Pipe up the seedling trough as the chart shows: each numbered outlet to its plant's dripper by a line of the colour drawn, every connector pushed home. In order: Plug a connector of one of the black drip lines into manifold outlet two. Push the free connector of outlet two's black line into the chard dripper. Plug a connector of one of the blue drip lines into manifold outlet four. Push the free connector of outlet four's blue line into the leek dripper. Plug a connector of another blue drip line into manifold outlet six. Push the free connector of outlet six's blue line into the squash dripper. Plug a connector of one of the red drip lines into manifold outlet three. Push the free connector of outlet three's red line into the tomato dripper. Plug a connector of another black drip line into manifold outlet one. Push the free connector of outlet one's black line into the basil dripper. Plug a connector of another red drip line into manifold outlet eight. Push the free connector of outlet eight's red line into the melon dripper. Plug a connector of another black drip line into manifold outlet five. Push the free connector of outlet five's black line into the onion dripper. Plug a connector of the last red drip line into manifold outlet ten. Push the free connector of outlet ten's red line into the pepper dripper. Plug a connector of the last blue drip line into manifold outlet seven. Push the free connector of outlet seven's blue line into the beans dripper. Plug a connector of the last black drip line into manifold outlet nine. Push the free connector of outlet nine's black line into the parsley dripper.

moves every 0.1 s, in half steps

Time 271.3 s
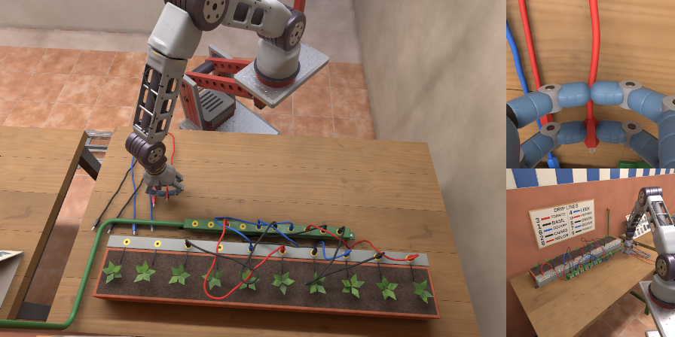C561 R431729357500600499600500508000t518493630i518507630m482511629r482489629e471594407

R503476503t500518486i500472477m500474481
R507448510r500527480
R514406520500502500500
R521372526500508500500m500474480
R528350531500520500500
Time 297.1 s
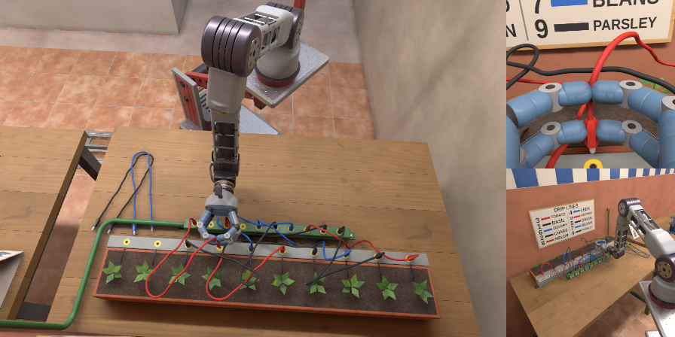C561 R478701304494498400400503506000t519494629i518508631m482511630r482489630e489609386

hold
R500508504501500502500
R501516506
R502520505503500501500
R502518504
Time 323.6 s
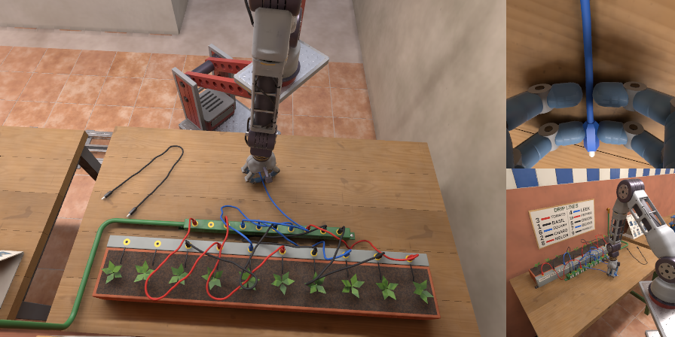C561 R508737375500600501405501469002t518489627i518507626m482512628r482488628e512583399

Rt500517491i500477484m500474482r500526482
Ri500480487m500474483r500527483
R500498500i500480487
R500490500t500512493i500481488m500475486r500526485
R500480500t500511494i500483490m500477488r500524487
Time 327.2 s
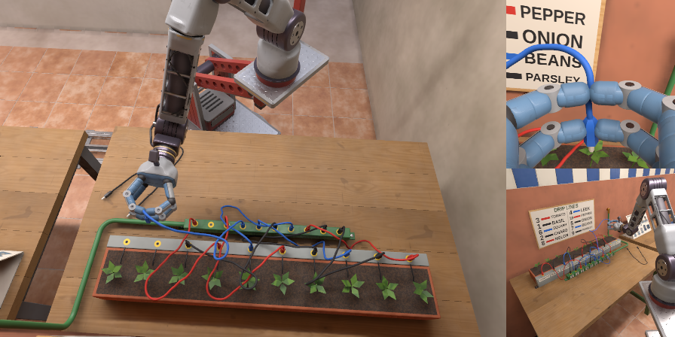C561 R438668308490501401401489510000t518493629i518507629m482510631r482489631e479583413

R453646484483488482500r500532475
R468640497491492484500
R481626502500498487500
R492594506505500491500
R496564506505500496500
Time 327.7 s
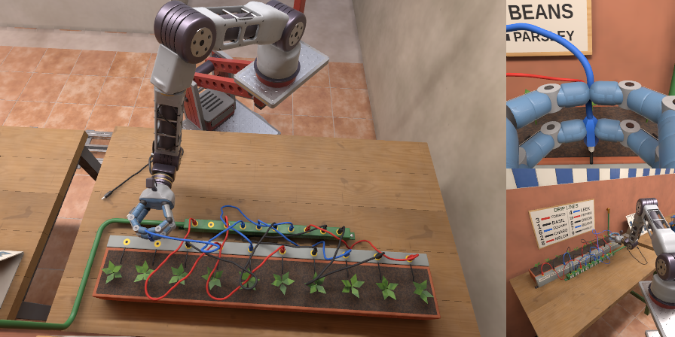C561 R433698308494498400400500506000t518493629i518507629m482510631r482489631e463611401

R499532503
R500512500502502499500
Rt500517487
hold
hold
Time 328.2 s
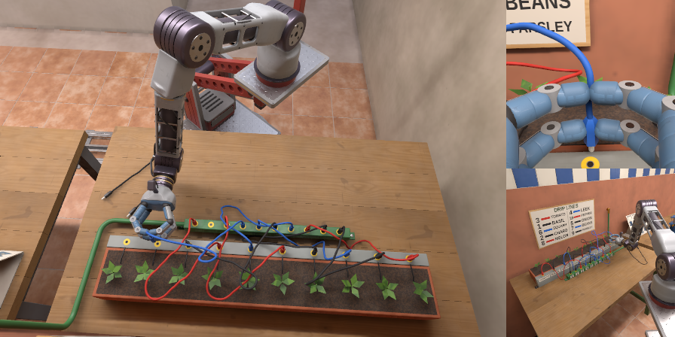C561 R433701308494499400400501506000t518493629i518507629m482510631r482489631e462614400

Ri500473478
hold
hold
hold
hold
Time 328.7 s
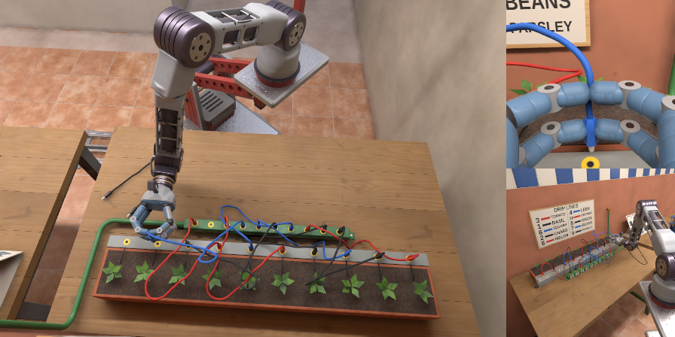C561 R433701308494499400400501506000t518493629i518507629m482510631r482489631e462614400

hold
R503508501
R503516501502500499500
R503520501
R501518502
R502516499
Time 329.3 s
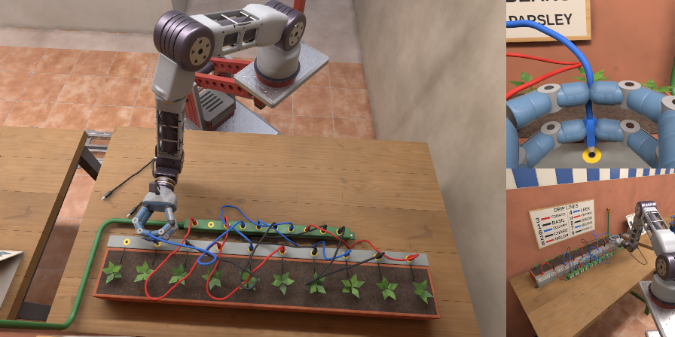C561 R433704308494500400400501506000t518493629i518507629m482510631r482489631e461616399

R501512497
R500508496
R498508496
R499510498
R500512500
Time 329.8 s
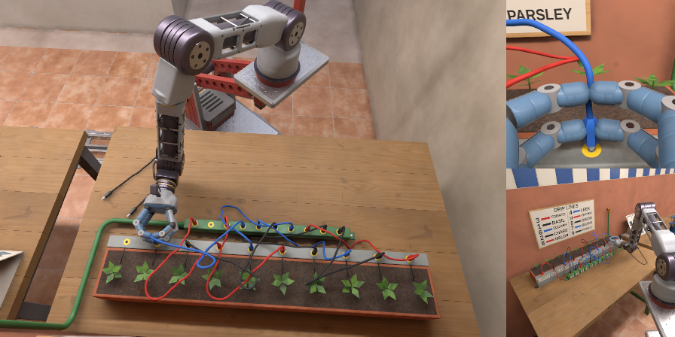C561 R433707307494500400400501506000t518493630i518506629m482510631r482489631e461618398

R500516500
R500520500
R501526502
R501528502
R501522502
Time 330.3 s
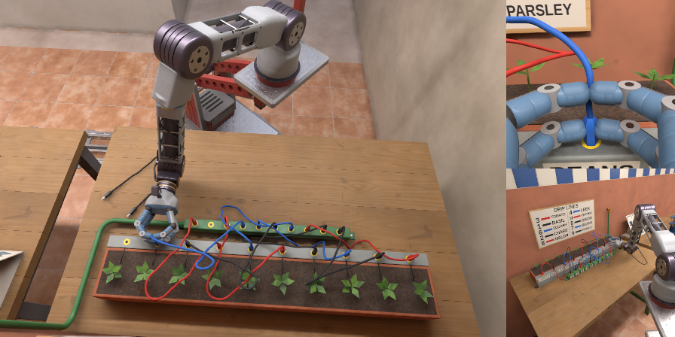C561 R433709308494499400400501506000t518493630i518506629m482510631r482488631e460621397

hold
R503514501
R502506499
R502502499
R502500499
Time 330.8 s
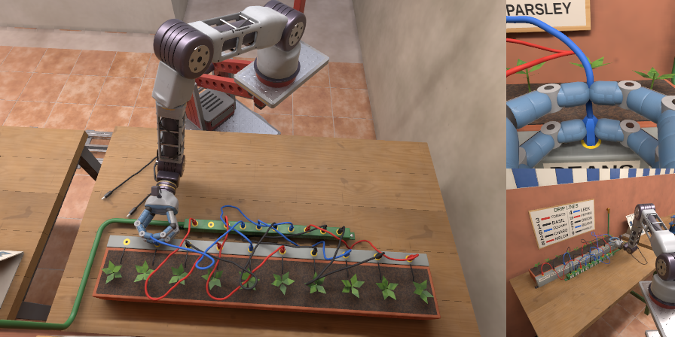C561 R433709308493500400400501507000t518493630i518506629m482510631r482489631e460620397

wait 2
R499500498t500515488i500476481m500471478r500529478
Rt500507494i500488491m500483488r500518488
Rt500496499i500503499m500499497r500502497
R501500497500500500500t500492501i500509501m500505499r500496499
Rt500492501i500509501m500506500r500495500
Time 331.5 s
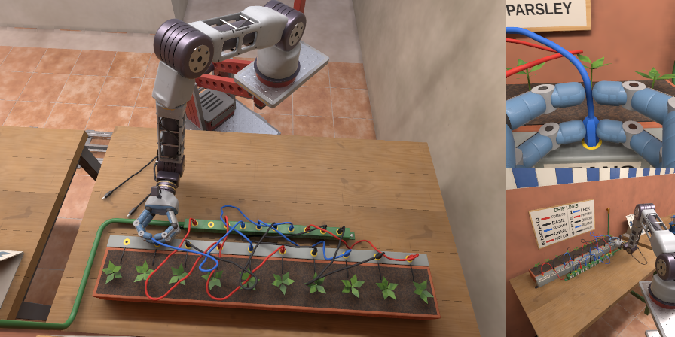C561 R433709307494500400400501506008t518487630i518511630m482513630r482487630e461620397

R500500500m500505500
Rt500499501i500503501
Rm500501500r500499500
R500500504
R501500511
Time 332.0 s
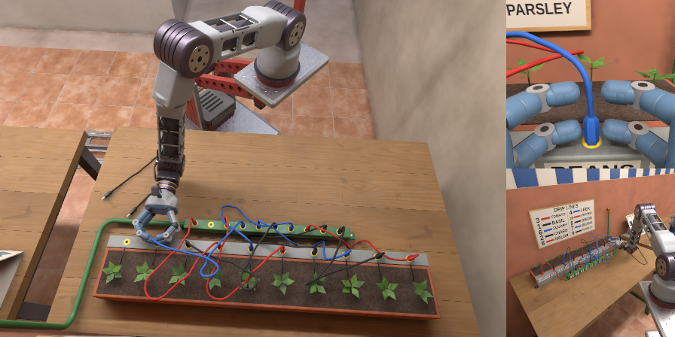C561 R433709308494500400400501506016t518484631i518516631m482517630r482484630e460620397

R501498522t500497499i500503499m500502500r500497500
R502496532t500495499i500504499m500503500r500496500
R502494543t500497500i500503500m500502500r500497500
R503488554t500495500i500505500m500505500r500496500
R504482575t500493500i500507500m500507500r500493500
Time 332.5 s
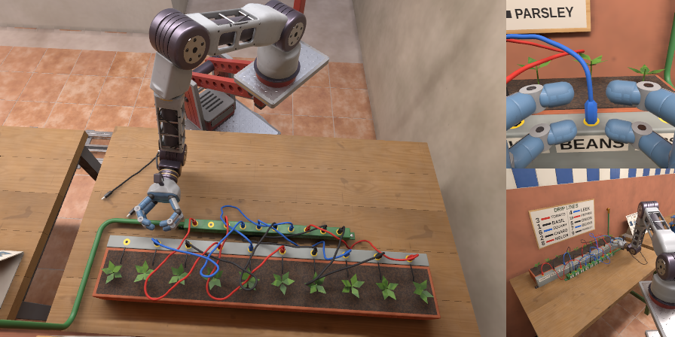C561 R434707318493500400400501507026t518479631i518521630m482521630r482479631e458616401

R505476603t500492501i500508500m500508500r500492500
R505470621501500502500t500495500
R505468627
R505470603510500517500
R501476561527504540500
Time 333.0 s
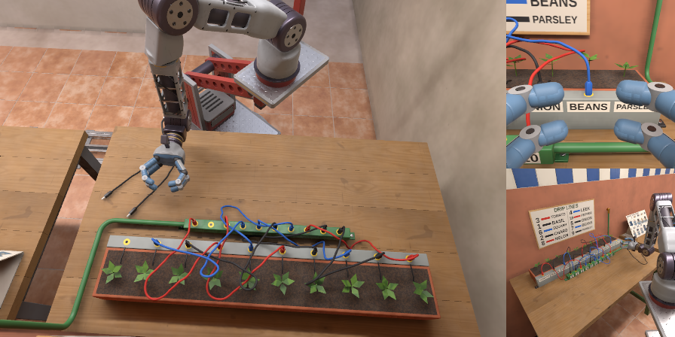C561 R435700346492505400401493508040t518472630i518528630m482527630r482472631e452604417

R496484524541506560500
R487490510546504567500
R479496507546500567500
R477500506548496566500
R474504505550494565500
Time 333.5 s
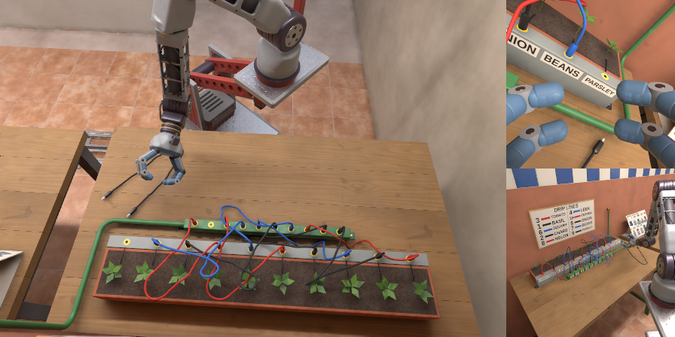C561 R431699349479535409422438494040t518472630i518528630m482528630r482472631e464587423

R469506505552490562500
R465508505553486559500
R461510507554484556500
R459514508557480553500
R457514507560478549500
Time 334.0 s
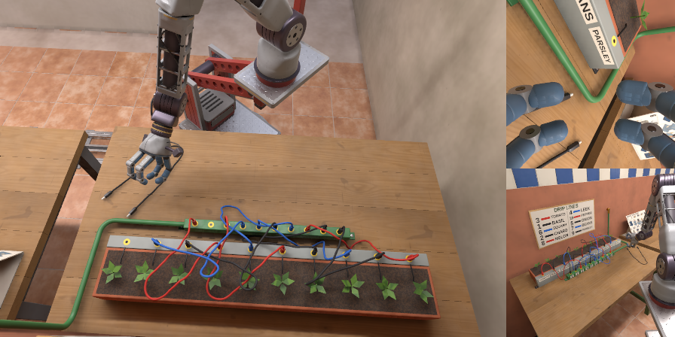C561 R421703351467561428463422450040t518472630i518528630m482528630r482472631e472579425

R453516508562474544500
R450516510564470539500
R450514512561470532500
R454514510557470523500
R456514509551470516500
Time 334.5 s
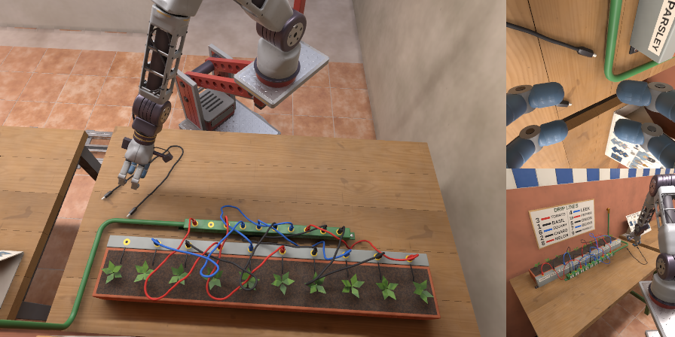C561 R409707354462581456502453412040t518472630i518528630m482528630r482472631e474579423

R456512509547470511500
R460508509540472506500
R464508508538472500500
R455512507540466497500
R447518509545456493500
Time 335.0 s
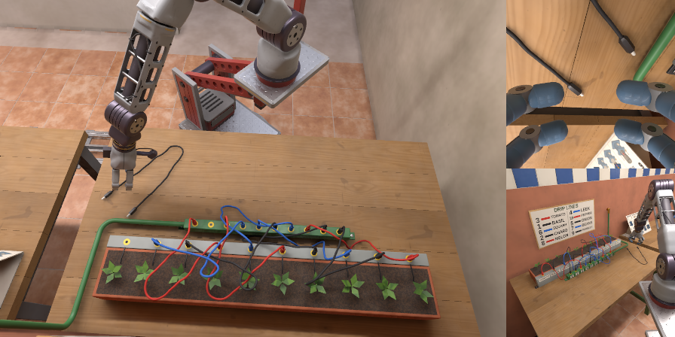C561 R398711357469593479529488405040t518472630i518528630m482528630r482472631e469585419

R439522510546446485500
R437524511543440478500
R442528509534440473500
R452532506523444469500
R465532505513458476500
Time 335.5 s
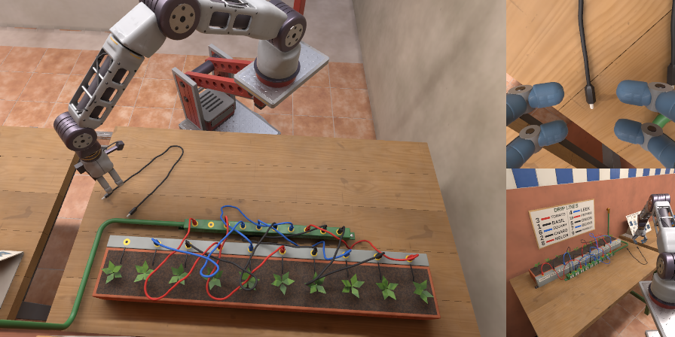C561 R385718360496600498571502429040t518472630i518528630m482528630r482472631e453605414

R479532503507476486500
R492522502504490494500
R497512499501498497500
hold
hold
hold
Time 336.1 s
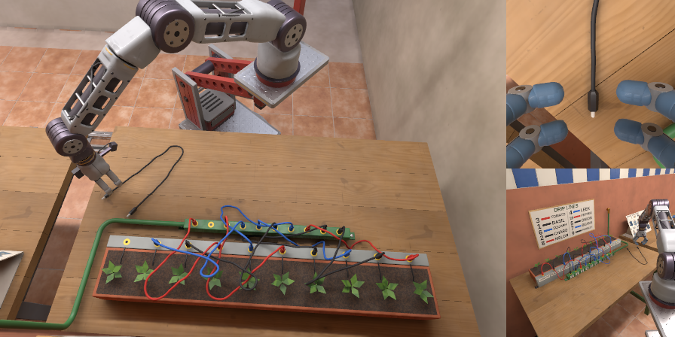C561 R383722361500600500575500434040t518472630i518528630m482528630r482472631e449614413

R501512497t500505500i500497500m500497500r500503500
R500526496499504503500t500507500i500493500m500493500r500507500
R499544494i500490500m500495500r500510500
R500552496498504501500i500495500m500495500r500505500
R500552496i500495500m500495500r500505500
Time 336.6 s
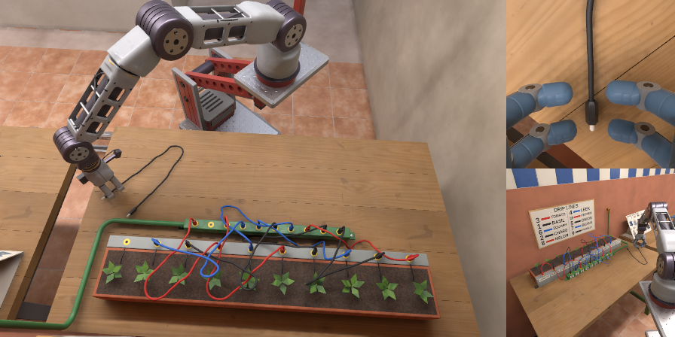C561 R383731360499600499574500432025t518479630i518520630m482521630r482480631e448618412

R499542498500502500500
R499530498t500502500
R500524500t500499500
R500514500t500504498i500493497m500493497r500508497
R500512500t500501500i500500501m500499500r500500501
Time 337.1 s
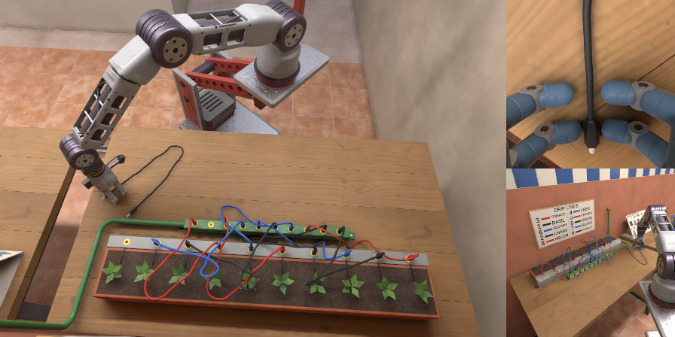C561 R383737360499600499573500432017t518481629i518515629m482515629r482486629e446623410

Rt500502500i500498499m500498499r500502499
R500504500t500501502i500504502m500503502r500496502
Rt500502501i500498501m500498501r500502501
Rt500504501i500497501m500496501r500504501
Rt500505501i500496501
Ri500496501m500500501r500500501
Rt500504501i500496501m500501500r500499500
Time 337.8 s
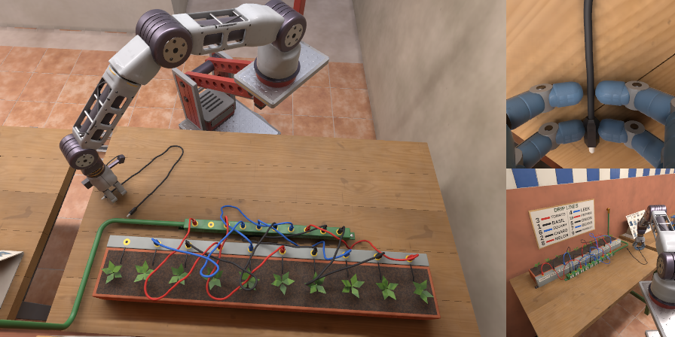C561 R383737359499600499573500432008t518488630i518511630m482514631r482487631e446623410

Ri500495501
Rt500504500i500495500
Rt500504500i500495500
Ri500495500
Rt500501500i500499500
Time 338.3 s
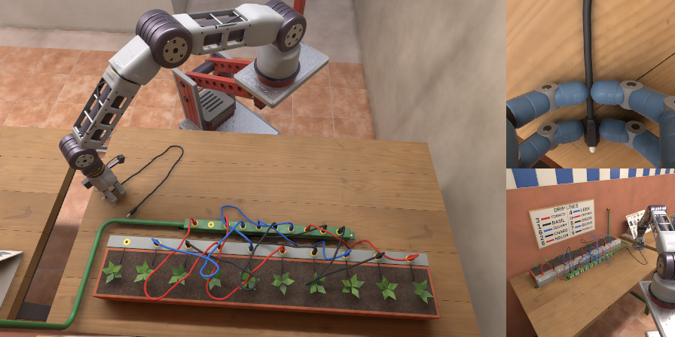C561 R383737359499600499573500432001t518491631i518508631m482515631r482486631e446623410

Rt500506496i500488493m500488494r500512494
Rt500514490i500478484m500478486r500522486
Rt500519485i500472476m500472478r500528478
Rt500516488i500475480m500476483r500525482
R501502502t500515489i500477482m500478486r500522485
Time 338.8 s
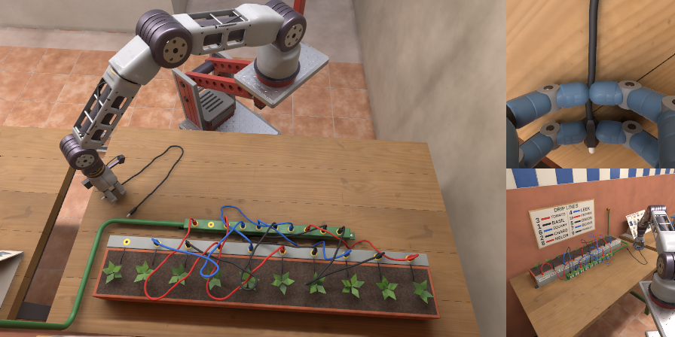C561 R383737359499600499573500432000t518492630i518507630m482511628r482489629e446623410

R501494502i500476482r500523485
R500484500t500516488i500475481m500477484r500524484
R500472500i500475480m500476483r500525483
R500468500t500517487i500474479r500525482
R500466500i500473479m500475482r500526481
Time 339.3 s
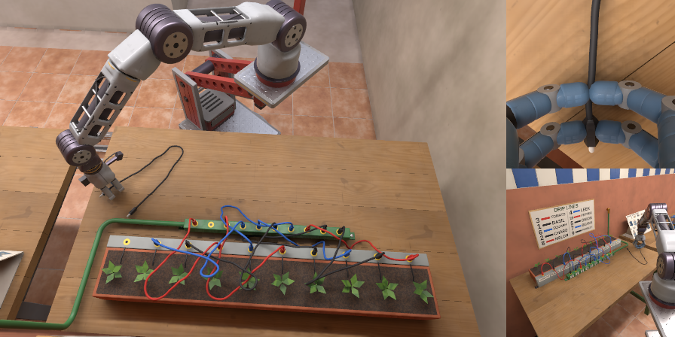C561 R383732360499600499573500432000t518493630i518507630m482511629r482489629e447620411

R500474500i500473478m500474481
Rt501518486i500472477r500527480
R502496499m500474480
hold
hold
Rt499518486
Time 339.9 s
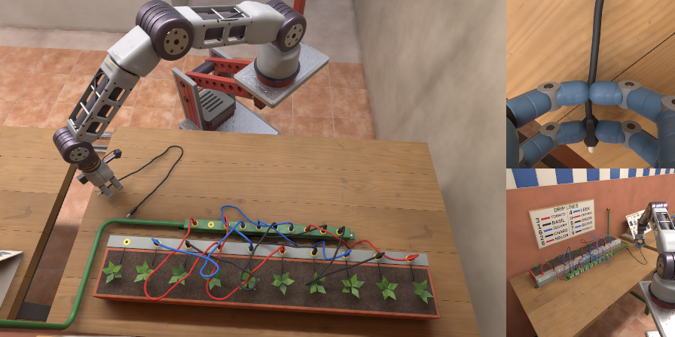C561 R383729359499600499573500432000t519493630i518507630m482511629r482489629e448618411

R501490502
R506470504
R513432509
R523392516
R531360519500502500500
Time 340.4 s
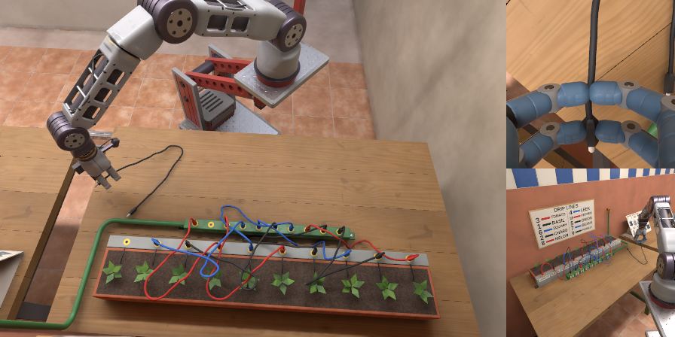C561 R386713362499600499573500432000t518493630i518506630m482511629r482489629e451608414

R533348520500506500500
R536344521500512500500
R538344525502518499500
R539344524501524497500
R538344525501528497500
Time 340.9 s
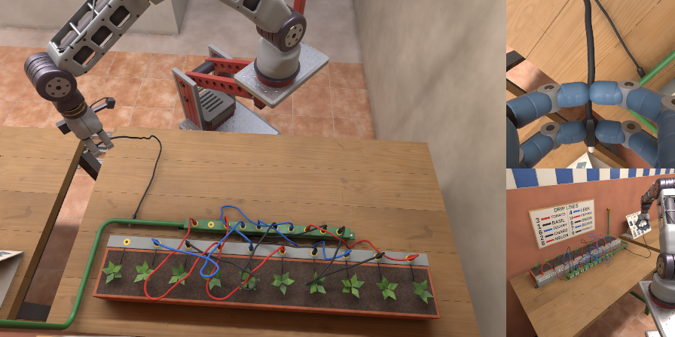C561 R396673367498600499563500422000t518493630i518506630m482511629r482489629e466584425

R538344526499530498500
R538346526499530498500
R539346528501532497500
R539346528502532499500
R542346529502532499500
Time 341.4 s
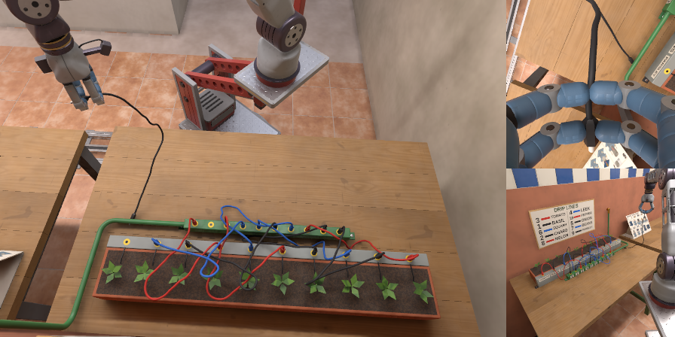C561 R406634374498600499539500408000t518493630i518507630m482511629r482489629e479570435

R545348530499532498500
R548352533499534498500
R553354535501538497500
R558382531501538497500
R558426526501534497500
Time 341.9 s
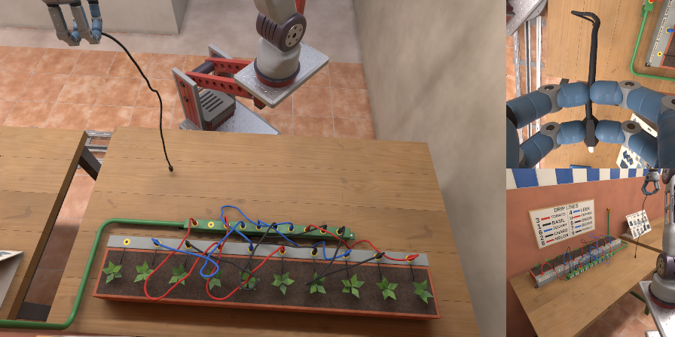C561 R419600382498600499509499400000t518493629i518507630m482511629r482489629e488563442

R558490515499528498500
R554556504500522500500
R551608492502516499500
R547638483501510497500
R540652477499508498500
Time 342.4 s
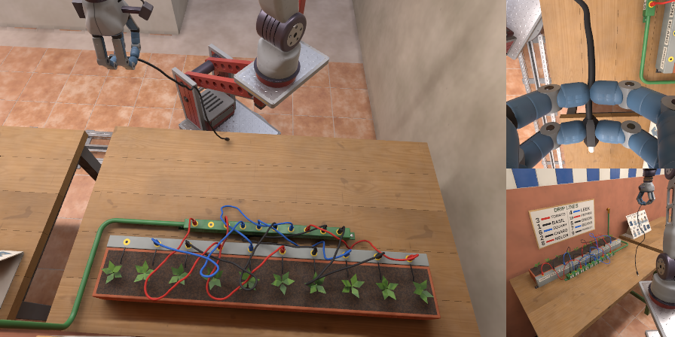C561 R432620381499600500493499400000t518493629i518507630m482511629r482489629e499557449

R540654473498508501500
R539654469500508500500
R541652464500508500500
R544648456499514498500
R551642448498522501500
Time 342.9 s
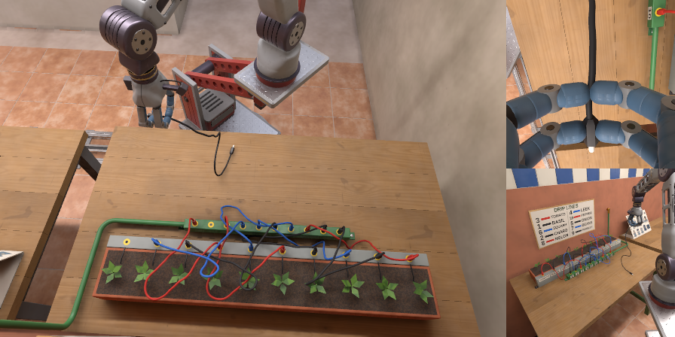C561 R443659371499600500483500401000t518493629i518507630m482511629r482489629e499559442

R554630440488534508500
R553612434470544520500
R547584439458548524500
R538556448453544517500
R527538457451540514500
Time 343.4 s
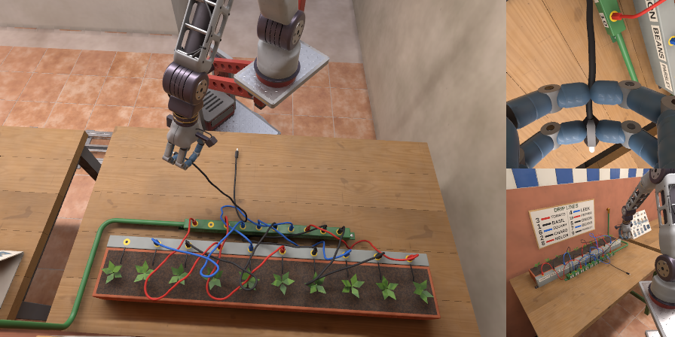C561 R454682356482595476451470418000t518493629i518507631m482511629r482489629e502561435

R523530459449538508500
R532530450437538496500
R532530446426538488500
R529526452429534480500
R527522457439524473500
